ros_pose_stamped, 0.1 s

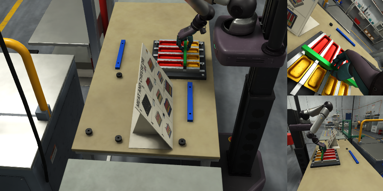R 268 -258 935, -5 -2 -100, 100 4 -5, 9, tips 15 33 125, 24 57 125, 5 56 125, -10 43 56, -22 42 51. Base. Camera 324 1269 2058, 9 -71 -70, -100 -9 -3
pose: {position: {x: 0.2682, y: -0.2579, z: 0.9355}, orientation: {x: -0.693, y: -0.721, z: 0.025, w: 0.013}}
gripper: {position: 0.0091}
thumb: {thumb_x: 0.0151, thumb_y: 0.0328, thumb_z: 0.1246}
index: {index_x: 0.0238, index_y: 0.0574, index_z: 0.1251}
middle: {middle_x: 0.0048, middle_y: 0.0563, middle_z: 0.1250}
ring: {ring_x: -0.0102, ring_y: 0.0431, ring_z: 0.0562}
little: {little_x: -0.0218, little_y: 0.0417, little_z: 0.0512}
base: {forward: 0.0000, left: 0.0000, turn_left: 0.000}

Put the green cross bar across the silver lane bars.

pose: {position: {x: 0.2691, y: -0.2574, z: 0.9310}, orientation: {x: -0.688, y: -0.723, z: 0.043, w: 0.035}}
gripper: {position: 0.0000}
thumb: {thumb_x: 0.0161, thumb_y: 0.0531, thumb_z: 0.1176}
index: {index_x: 0.0221, index_y: 0.0485, index_z: 0.1219}
middle: {middle_x: 0.0053, middle_y: 0.0445, middle_z: 0.1191}
ring: {ring_x: -0.0105, ring_y: 0.0426, ring_z: 0.0558}
little: {little_x: -0.0214, little_y: 0.0416, little_z: 0.0512}
base: {forward: 0.0000, left: -0.0001, turn_left: 0.000}
